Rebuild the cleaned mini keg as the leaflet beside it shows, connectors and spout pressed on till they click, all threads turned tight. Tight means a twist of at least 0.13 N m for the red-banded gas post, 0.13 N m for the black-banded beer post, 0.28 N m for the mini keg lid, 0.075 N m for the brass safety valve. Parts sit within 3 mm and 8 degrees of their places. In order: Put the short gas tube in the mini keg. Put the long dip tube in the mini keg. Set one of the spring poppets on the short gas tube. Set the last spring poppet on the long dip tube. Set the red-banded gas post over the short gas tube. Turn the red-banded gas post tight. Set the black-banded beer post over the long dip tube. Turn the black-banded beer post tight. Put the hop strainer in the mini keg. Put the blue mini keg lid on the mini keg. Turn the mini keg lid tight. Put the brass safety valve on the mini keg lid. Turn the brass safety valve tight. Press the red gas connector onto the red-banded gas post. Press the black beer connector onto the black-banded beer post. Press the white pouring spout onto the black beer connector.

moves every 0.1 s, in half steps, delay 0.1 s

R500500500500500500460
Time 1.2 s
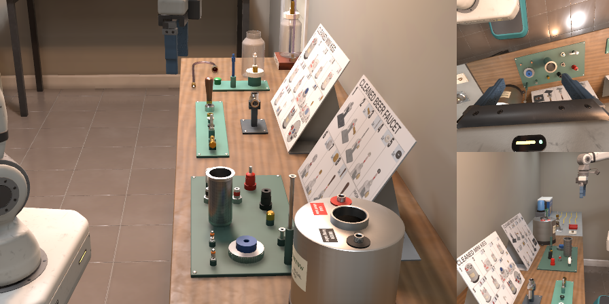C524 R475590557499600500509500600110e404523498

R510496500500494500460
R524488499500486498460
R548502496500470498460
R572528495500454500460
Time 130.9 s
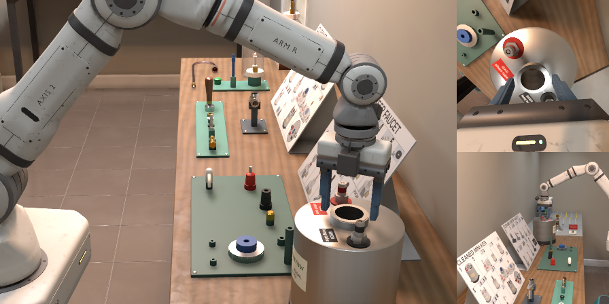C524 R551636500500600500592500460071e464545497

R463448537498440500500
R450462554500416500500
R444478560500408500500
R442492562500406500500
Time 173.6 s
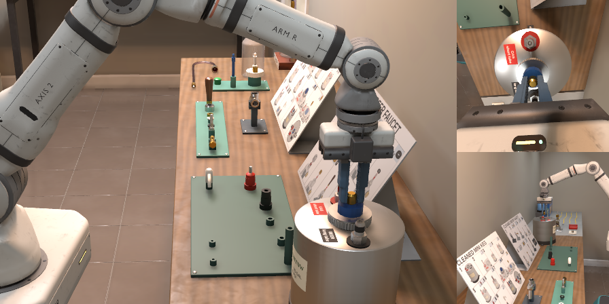C524 R551631500500600500600500497017e463544497

R500498500502608498500
R500498500500608500500
R500498500500606500500
R498498500500600498500
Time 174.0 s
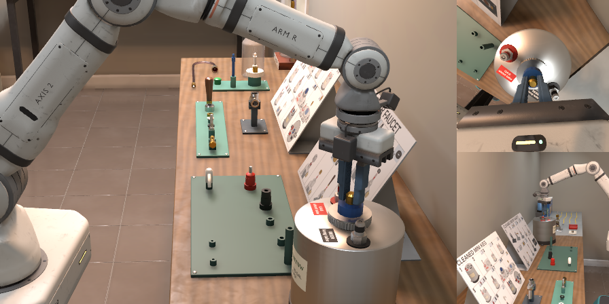C524 R551631500500600500569500428017e463544497

R498498500500564498500
R498498500500524500500
R498498500500504500500
hold
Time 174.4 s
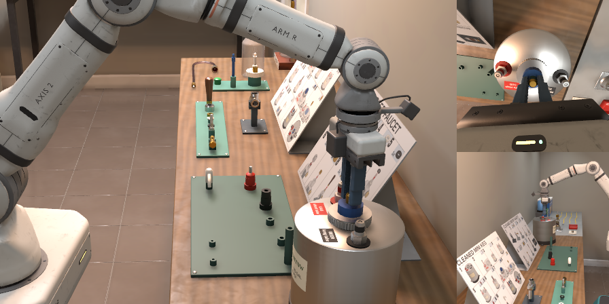C524 R551631500500600500529500404017e463544497

R498498500500500500510
R498498500500500500509
hold
hold
R500500500500492500500
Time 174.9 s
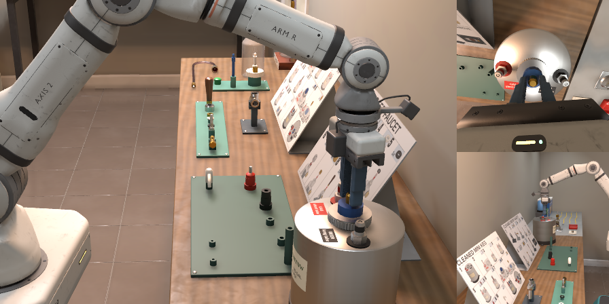C524 R551631500500600500529500404026e462544497

R500500500500456500500
R500500500500418500500
R500500500500398500500
R500500500498394500500
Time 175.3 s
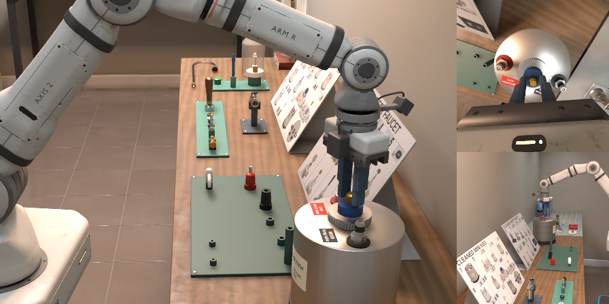C524 R551631500500600500556500417026e462544497

R500500500498394500500
R500500500500394500500
R500500500500394502500
R500500500498394502500
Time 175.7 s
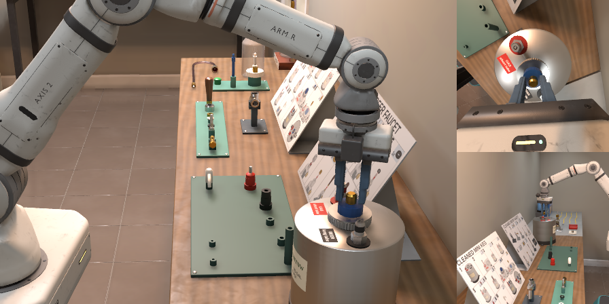C524 R551631500500600500598500479026e462544497

R500498500498392500500
R500498500500392500500
R500498498500394500500
R500500500500394500500
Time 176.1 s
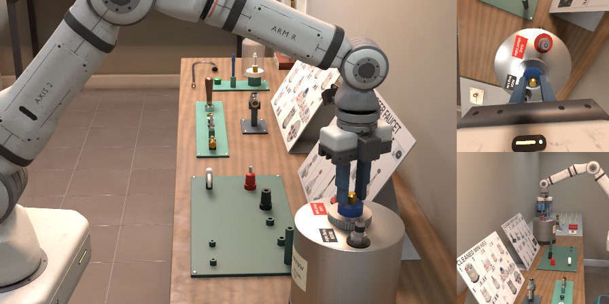C524 R551631500500600500579500561026e462544497

R498500500498394500500
R498500500498394500500
R500500500498394500500
R500500500500392502500
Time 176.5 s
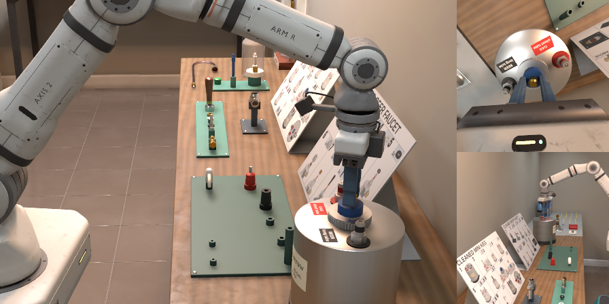C524 R551631500500600500524500597026e462543497

R500500500500392502500
R500500500498394500500
R500500500498394500500
R500498500500394500500
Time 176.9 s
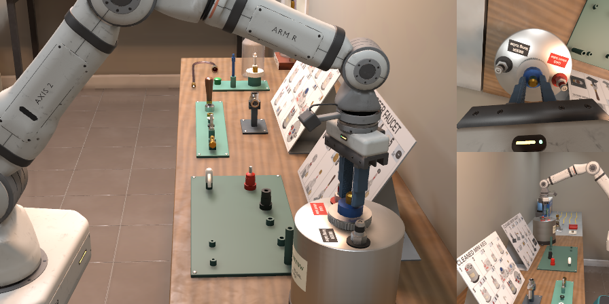C524 R551631500500600500449500586026e462544497

R500498500500394500500
R498500500500394500500
R498500502498392500500
R500500500498400500500
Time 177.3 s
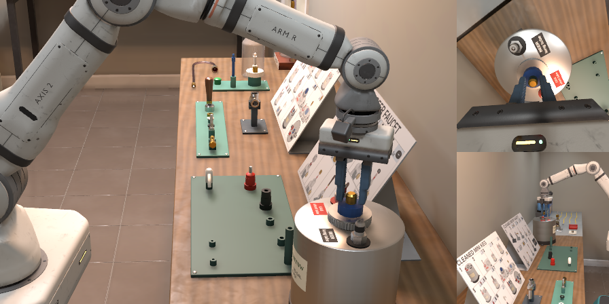C524 R551631500500600501403500526026e462544497

R500500500500436500500
R500498500500476500500
hold
R500500500500500500486
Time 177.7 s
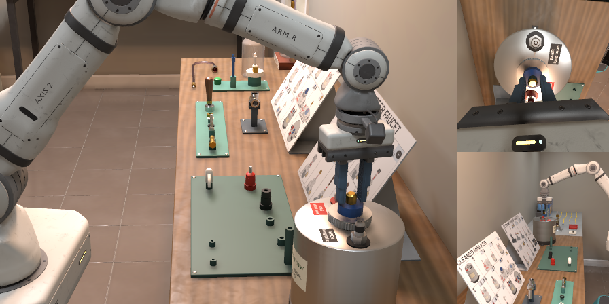C524 R551631500500600500402500478026e463544497

hold
hold
hold
hold
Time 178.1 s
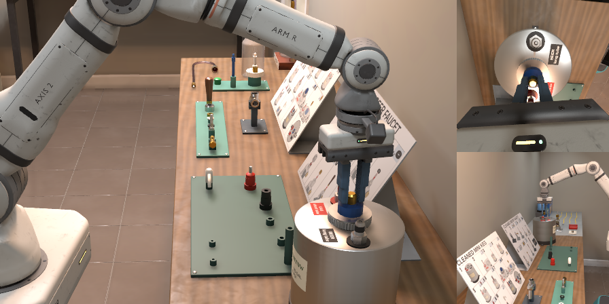C524 R551631500500600500402500478017e463544497

hold
R500498500500508500500
R500498500500544500500
R500498500500582500500
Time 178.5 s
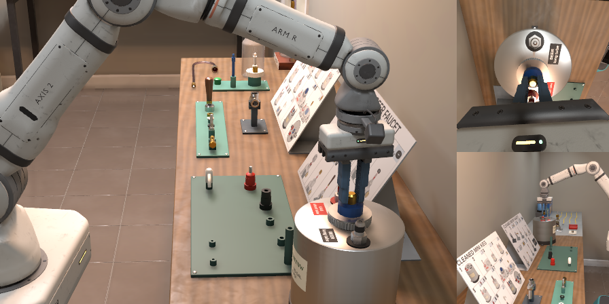C524 R551631500500600500401500484017e463544497

R500498500500602500500
R500498500502606498500
R500498500502606498500
R500498500502606500500
